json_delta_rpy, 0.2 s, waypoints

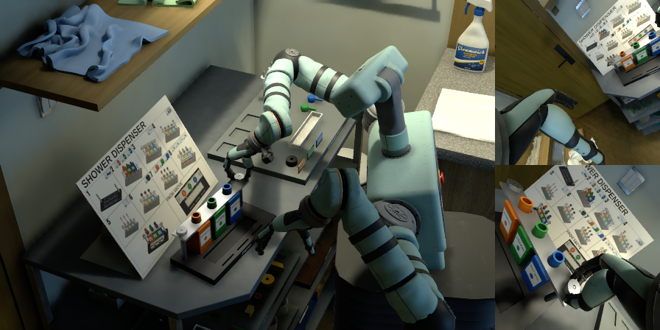R 475 -70 122, 0 0 -100, 99 -13 0, 22, tips 10 22 104, 20 56 105, 5 56 105. L 302 384 315, 0 0 -100, -100 0 0, 81, tips 13 10 103, 18 -89 104, 3 -90 105. Base. Camera 203 1411 1329, 13 -78 -61, -99 -15 -2

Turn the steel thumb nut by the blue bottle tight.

{"right": {"position": {"x": 0.5, "y": 0.5, "z": 0.7}, "rotation": {"roll": -0.1, "pitch": 0.1, "yaw": 6.0}, "grip": 0.31, "thumb": {"thumb_x": 1.0, "thumb_y": -2.0, "thumb_z": 0.0}, "index": {"index_x": 0.0, "index_y": 3.0, "index_z": 0.0}, "middle": {"middle_x": 0.0, "middle_y": 1.5, "middle_z": -0.3}}, "left": {"position": {"x": 0.0, "y": 0.0, "z": 0.1}}, "base": {"forward": 0.0, "left": -0.1, "turn_left": 0.0}}
